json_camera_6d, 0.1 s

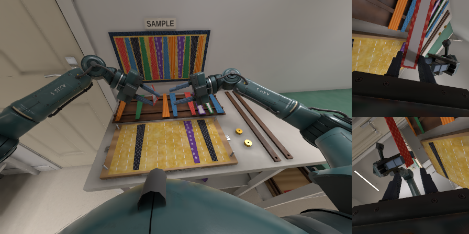R -5 -79 446, -96 27 10, 29 87 41, 41. L -88 -73 466, 78 38 49, 57 -76 -32, 34. Base. Head -8 45. Camera 414, 0 -71 -71
{"right": {"position": [-0.005, -0.079, 0.446], "rotation": [-0.022, -0.418, 0.908, 0.291, 0.867, 0.405], "gripper": 0.041}, "left": {"position": [-0.088, -0.073, 0.466], "rotation": [-0.253, -0.532, 0.808, 0.569, -0.757, -0.321], "gripper": 0.034}, "base": [0.000, 0.000, 0.000], "head": [-0.140, 0.784]}

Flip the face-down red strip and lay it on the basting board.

{"right": {"position": [-0.015, -0.107, 0.454], "rotation": [-0.088, -0.339, 0.937, 0.067, 0.936, 0.345], "gripper": 0.041}, "left": {"position": [-0.067, -0.087, 0.429], "rotation": [-0.174, -0.388, 0.905, 0.138, -0.920, -0.368], "gripper": 0.031}, "base": [0.000, 0.000, 0.000], "head": [-0.140, 0.784]}
